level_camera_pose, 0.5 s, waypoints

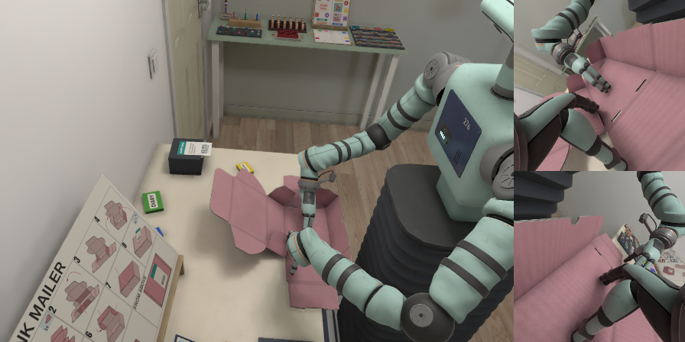R 202 894 818, -8 100 -3, -7 -3 -100, 81, tips 12 -11 103, 17 89 104, 3 90 105. L 151 875 680, -13 99 5, -3 5 -100, 81, tips 13 11 103, 17 -90 104, 3 -91 105. Base. Camera 907, 4 64 77, 100 -6 0
R551724455492600497493497400081t500500500i500500500m500500500 L538719420487599505497505400081t500500500i500500500m500500500 B500500500

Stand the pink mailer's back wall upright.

R550725455493600499493498400081t501502501m498501501 L545716405501600505511505401081i500501500m500501500
